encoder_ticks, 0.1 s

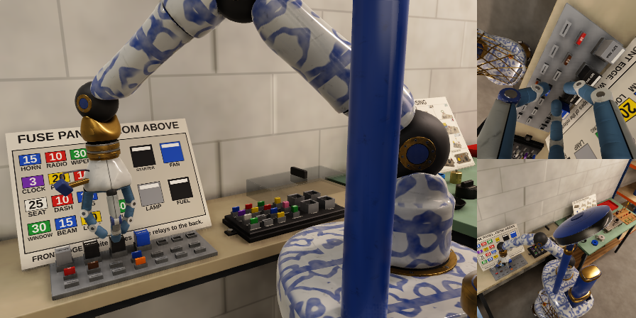R joints -64 40 -7 88 5 54 44, 329 444 85, 0 -1 -100, 98 19 0, 25, tips 0 -21 147, 18 10 146, -18 10 146. Torso joints 525. Base. Camera -384 394 376, 94 -27 -22, -29 -96 -3
1323,2499,1969,3044,2105,2661,2550,25,0,-21,147,18,10,146,-18,10,146,525,0,0,2048

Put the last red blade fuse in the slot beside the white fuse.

1294,2570,1976,2917,2107,2711,2592,25,0,-20,147,18,10,147,-18,10,146,525,0,0,2048
